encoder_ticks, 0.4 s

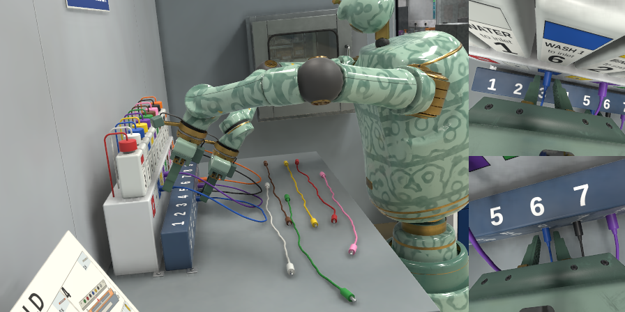R joints 110 -5 -116 70 -125 71 -115, 630 58 48, 51 1 -86, 1 -100 0, 26. L joints 120 35 -115 79 -113 66 -151, 701 237 144, 50 -1 -87, -1 -100 0, 26. Torso joints 236. Base. Camera 552 1420 504, -1 -97 -25, -100 3 -9
3298,1988,723,2842,625,2854,735,26,3416,2442,738,2948,767,2805,332,26,236,0,0,2048

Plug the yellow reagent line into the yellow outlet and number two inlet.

3390,2028,756,2975,625,2951,791,26,3485,2485,724,3037,744,2865,387,26,236,0,0,2048
